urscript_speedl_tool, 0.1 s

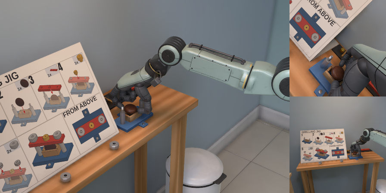R -43 771 1215, -2 100 1, -92 -2 39, 31, tips 22 22 129, 22 90 131, 8 54 81, -14 51 72. Base. Camera 801, 0 51 86, 100 0 0

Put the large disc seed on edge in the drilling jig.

speedl(in_tool([0.005, -0.003, -0.019, 0.06, 0.02, 0.00]), a=5)
rq_move(185)
set_thumb([0.000, 0.000, 0.000])
set_index([0.000, 0.000, 0.000])
set_middle([0.000, -0.005, 0.022])
set_ring([0.000, -0.004, 0.023])
set_base([0.000, 0.000, 0.00])
